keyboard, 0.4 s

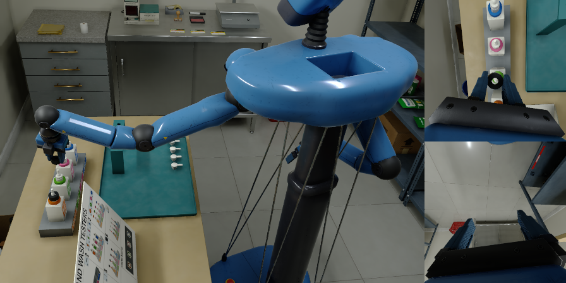R 479 1142 1510, -22 85 47, -90 0 -43, 94. L -500 943 1169, -10 96 28, 99 13 -9, 33. Base. Camera 1160, 4 58 81, 100 -7 0

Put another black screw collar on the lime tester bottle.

L> d1 f14 s11 i4 q11 l7 x33
